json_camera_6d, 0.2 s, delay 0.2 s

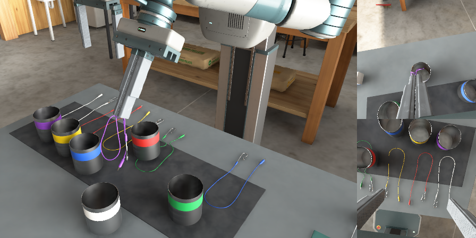R -218 -204 881, 0 84 54, -81 -32 50, 128. L -106 -15 581, -35 93 9, -79 -34 51, 0. Camera 555, 0 -84 -54
{"right": {"position": [-0.218, -0.204, 0.881], "rotation": [-0.592, 0.435, -0.678, -0.806, -0.324, 0.495], "gripper": 0.128}, "left": {"position": [-0.106, -0.015, 0.581], "rotation": [-0.511, -0.108, -0.853, -0.786, -0.344, 0.514], "gripper": 0.000}}

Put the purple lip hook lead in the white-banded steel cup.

{"right": {"position": [-0.218, -0.204, 0.881], "rotation": [-0.592, 0.435, -0.678, -0.806, -0.323, 0.496], "gripper": 0.128}, "left": {"position": [-0.153, 0.008, 0.547], "rotation": [-0.470, -0.219, -0.855, -0.785, -0.340, 0.518], "gripper": 0.000}}
